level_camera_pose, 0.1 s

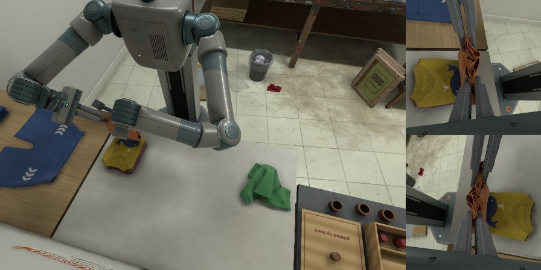R -404 679 496, 54 82 19, -24 36 -90, 7. L -324 686 476, -37 82 43, 24 -37 90, 8. Base. Camera 875, -2 85 52, 100 2 0
R399670374554582519476536410007 L419671369463582543524463590008 B500500500

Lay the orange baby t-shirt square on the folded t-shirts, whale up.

R399673372556578528477547415004 L419675368465578552523453585004
